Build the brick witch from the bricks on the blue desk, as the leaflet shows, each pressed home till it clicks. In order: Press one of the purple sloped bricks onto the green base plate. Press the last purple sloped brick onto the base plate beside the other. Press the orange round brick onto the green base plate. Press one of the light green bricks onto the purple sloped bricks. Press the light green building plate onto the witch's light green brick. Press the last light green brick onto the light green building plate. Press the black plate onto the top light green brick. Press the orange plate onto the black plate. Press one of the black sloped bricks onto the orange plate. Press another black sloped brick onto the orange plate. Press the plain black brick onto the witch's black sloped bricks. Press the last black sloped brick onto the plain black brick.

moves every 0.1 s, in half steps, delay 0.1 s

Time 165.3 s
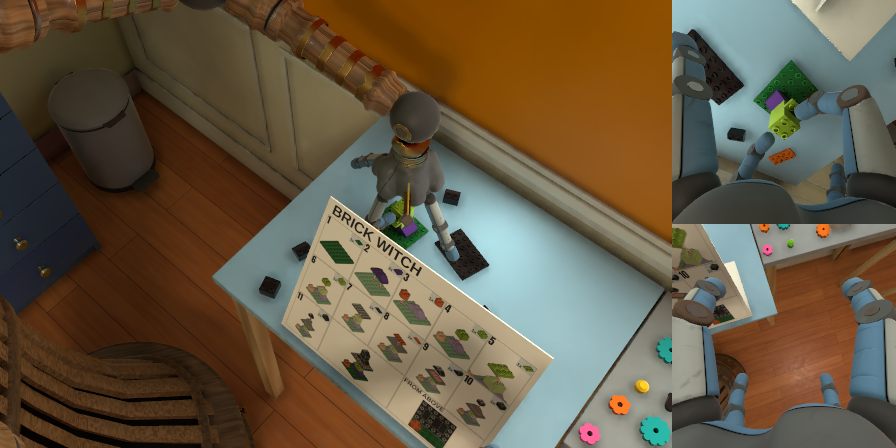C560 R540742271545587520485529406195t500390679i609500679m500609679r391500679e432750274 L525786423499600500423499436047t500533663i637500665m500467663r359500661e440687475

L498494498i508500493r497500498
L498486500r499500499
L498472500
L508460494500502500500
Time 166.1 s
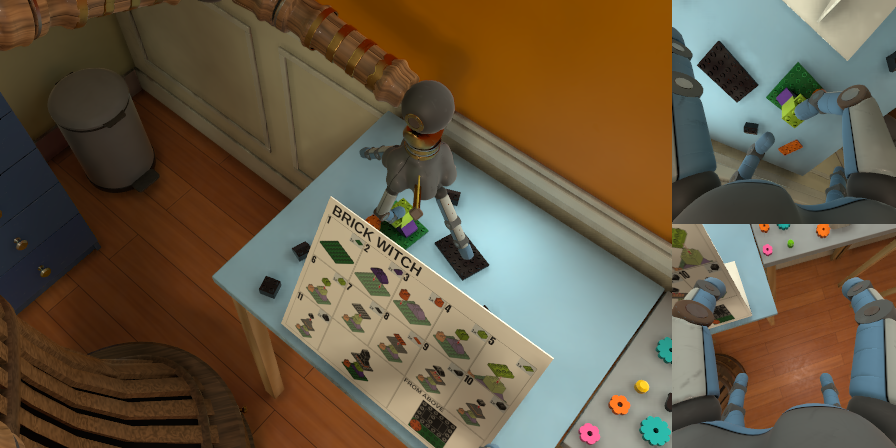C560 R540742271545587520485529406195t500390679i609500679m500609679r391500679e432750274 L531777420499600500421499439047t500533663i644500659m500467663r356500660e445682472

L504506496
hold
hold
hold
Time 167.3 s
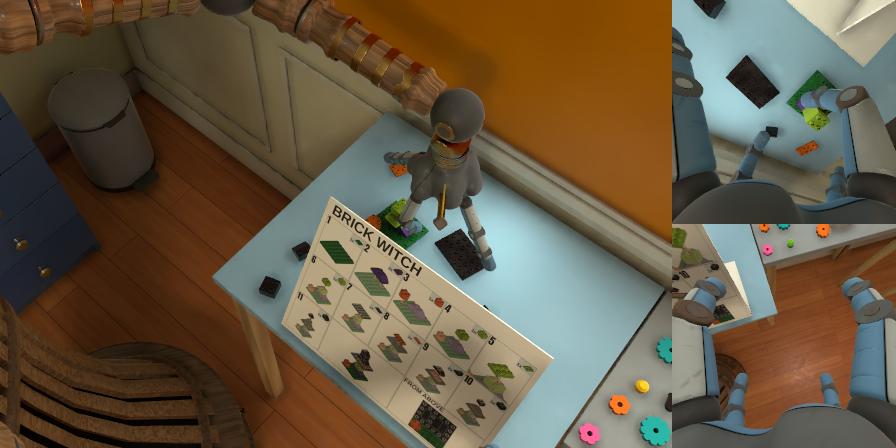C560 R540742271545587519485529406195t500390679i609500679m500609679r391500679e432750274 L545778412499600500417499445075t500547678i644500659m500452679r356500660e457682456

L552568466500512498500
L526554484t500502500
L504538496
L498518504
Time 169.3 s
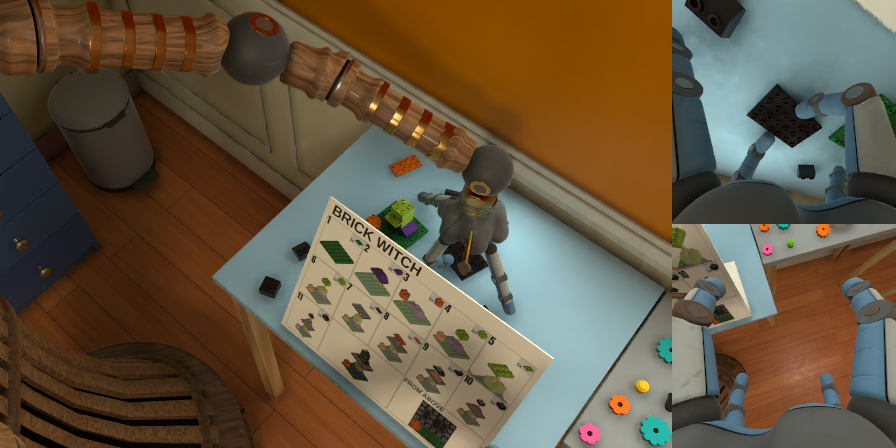C560 R540742271545587520485529406195t500390679i609500679m500609679r391500679e432750274 L555799406500600500413499450048t500535664i644500659m500467664r357500661e462691438

L498504502t500491497i494500505m500514491r504500504
L498502502t500490496i492500506m500515491r507500505
L498498502502500498500t500489494i494500505m500516491r507500505
L498490502i496500503r508500506
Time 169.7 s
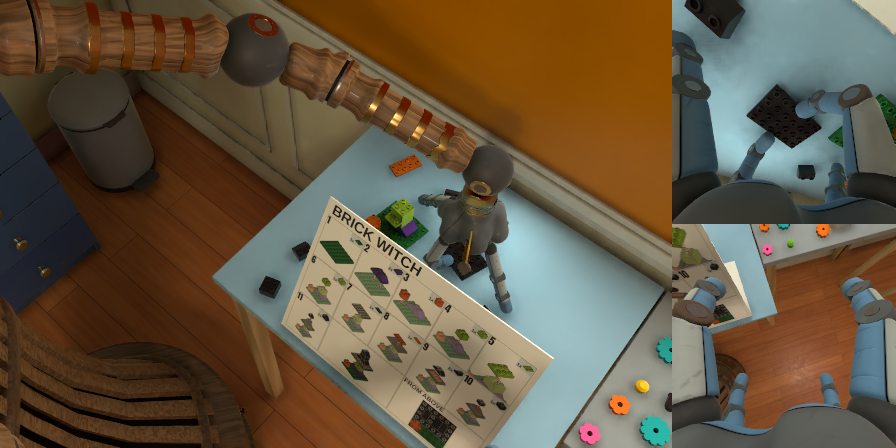C560 R540742271545587520485529406195t500390679i609500679m500609679r391500679e432750274 L554799406499600500413499450049t500535665i633500668m500467663r364500666e462691438

L498476502i498500501r508500505
L496442500500498500500r506500504e504470520
L492414504500494500500e500456538
L474404516500488500500i496500503r504500502e489454562
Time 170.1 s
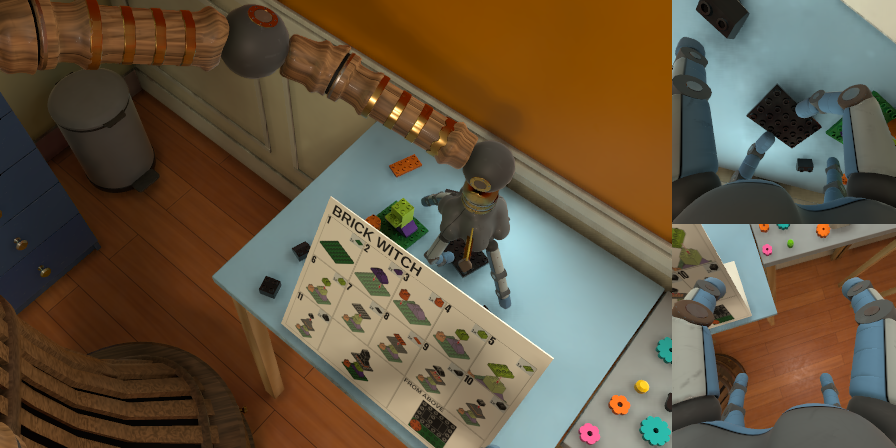C560 R540742271545587520485529406195t500390679i609500679m500609679r391500679e432750274 L554793406500600500414500450048t500535666i630500670m500467663r373500672e462688442

L448414530498486500500i494500503m500515492r503500502
L420444547498484500500i496500502r503500502
L402478557498484502500i501500499r503500501e435500595
L403498559500486502500r501500500e435508581
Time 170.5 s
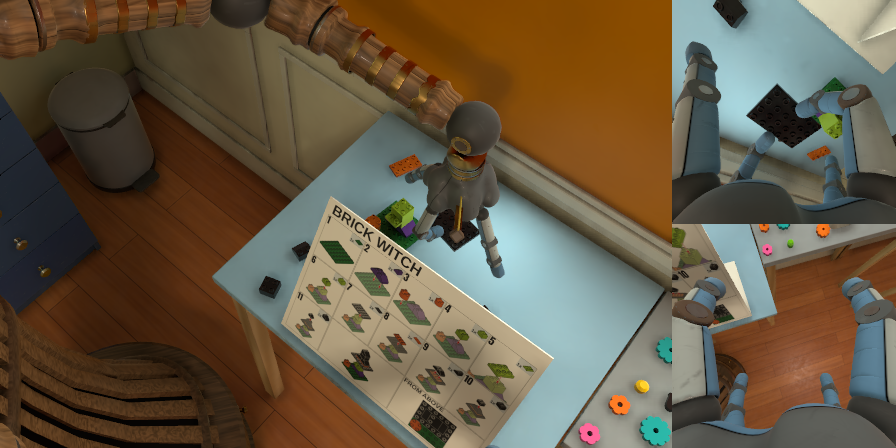C560 R540742271545587520485529406195t500390679i609500679m500609679r391500679e432750274 L542776413501600500420501440048t500535665i621500676m500467663r376500674e450680467

L416502551500490502500e441508565
L440508533t500489493r503500501e460508538
L466510518
L486510506r504500502
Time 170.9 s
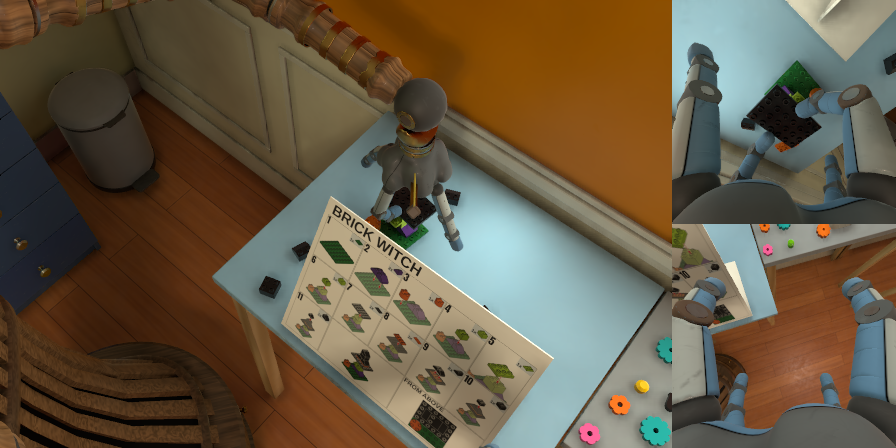C560 R540742271545587520485529406195t500390679i609500679m500609679r391500679e432750274 L527776422502600500424501435048t500535665i624500674m500467664r378500674e441681477

Lr504500502
L498498500500500502500
hold
L498498500
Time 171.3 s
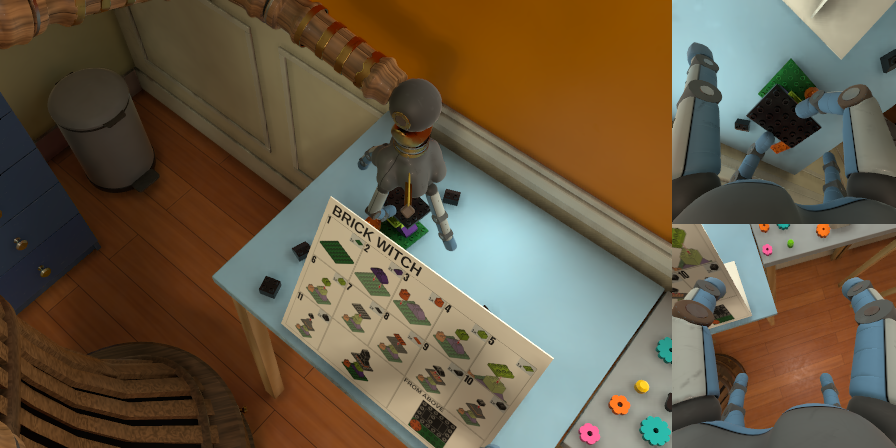C560 R540742271545587520485529406195t500390679i609500679m500609679r391500679e432750274 L526778423500600500424500435048t500535665i624500674m500467664r383500677e440682478

L500506502498498502500
L502512502498498504500
L500510502500500504500
L498506500
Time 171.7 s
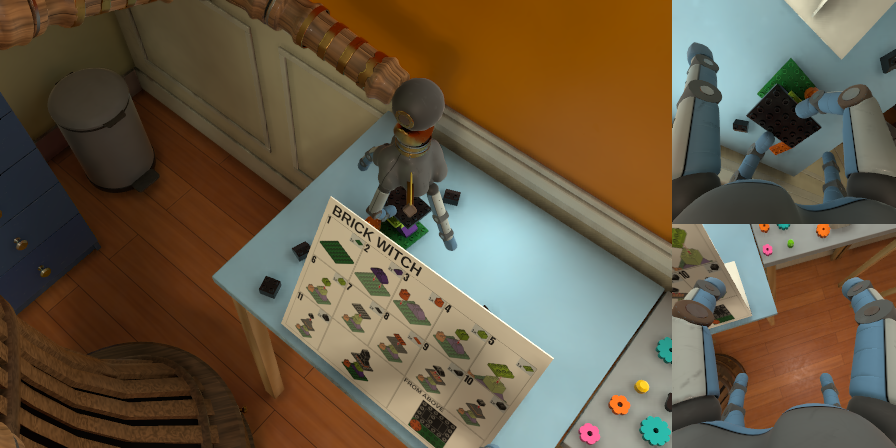C560 R540742271545587520485529406195t500390679i609500679m500609679r391500679e432750274 L526779423498600499424498435048t500535665i624500674m500467664r384500677e440683476

L498504500
L498504500
L498508500
L498512500
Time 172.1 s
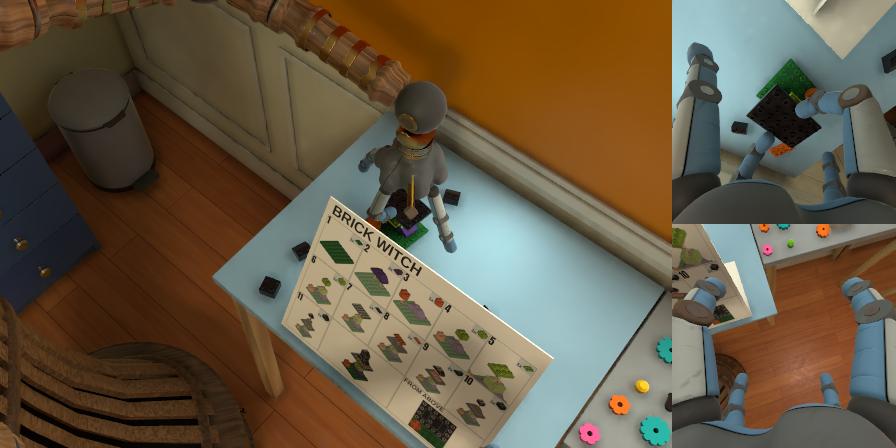C560 R540742271545587520485529406195t500390679i609500679m500609679r391500679e432750274 L526780423498600500424498435049t500535665i624500674m500467664r384500677e441684476

L498516500
L498518500
L498516500
L498514500
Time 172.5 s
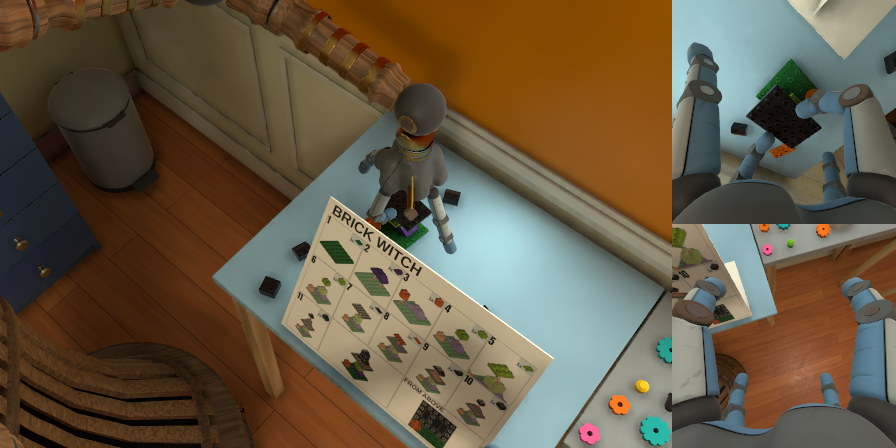C560 R540742271545587520485529406195t500390679i609500679m500609679r391500679e432750274 L526782423498600500424498435049t500535664i624500674m500467663r384500677e441685475

L498506500
L498498500
hold
L496498500t500489495m500516491r501500500
